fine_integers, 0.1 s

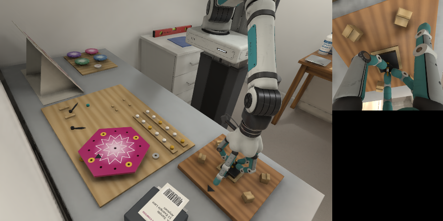R 494 492 857, 0 0 -100, -37 93 0, 17, tips 0 -17 133, 99 -32 141, 9 14 132, -10 13 132, -103 -33 138. Base. Camera 975 635 1378, -56 -57 -60, -75 65 8
49416,49240,85690,5856,-30854,-44,1731,0,-1678,13259,9905,-3245,14053,944,1351,13226,-997,1340,13240,-10252,-3284,13822,0,0,0

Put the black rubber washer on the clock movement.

49372,49194,84657,5857,-30859,-58,181,0,-1383,13078,10172,-3340,13848,686,1135,13024,-792,1139,13074,-10284,-3338,13793,-7,7,-1
